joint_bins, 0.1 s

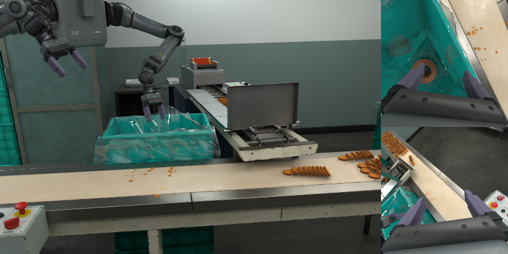R joints -14 65 32 144 -81 -22 -55, 407 -350 1336, 66 14 -74, 6 -99 -14, 94. L joints 67 37 -112 112 -42 -45 -33, 395 114 1037, 35 -13 -93, -5 -99 12, 93. Torso joints 704. Base. Camera 1421 -1115 1472, -53 80 -29, 84 55 -3

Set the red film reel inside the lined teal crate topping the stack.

128 128 128 128 128 128 128 255 132 132 128 135 135 122 123 252 128 128 128 128
